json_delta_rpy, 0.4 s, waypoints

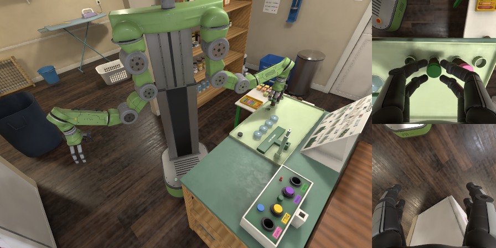R 188 -583 107, 0 0 -100, 100 -10 0, 126, tips 18 -74 147, 18 74 147, -18 74 147, -18 -74 147. L 53 670 69, 0 0 -100, -49 87 1, 23, tips 19 19 146, 18 -20 146, -18 -20 146, -18 21 146. Base. Camera 927 -115 853, -72 11 -69, 22 97 -8

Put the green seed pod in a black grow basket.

{"right": {"position": {"x": 0.7, "y": -0.6, "z": -0.6}, "rotation": {"roll": 0.1, "pitch": 0.2, "yaw": 0.6}, "middle": {"middle_x": 0.0, "middle_y": -0.1, "middle_z": 0.0}, "ring": {"ring_x": 0.0, "ring_y": 0.1, "ring_z": 0.0}}, "left": {"position": {"x": 0.0, "y": 0.0, "z": 0.1}, "grip": 0.09, "thumb": {"thumb_x": 0.0, "thumb_y": -6.5, "thumb_z": 0.0}, "index": {"index_x": 0.0, "index_y": 6.2, "index_z": 0.0}, "middle": {"middle_x": 0.0, "middle_y": 6.3, "middle_z": 0.0}, "ring": {"ring_x": 0.0, "ring_y": -6.3, "ring_z": 0.0}}}
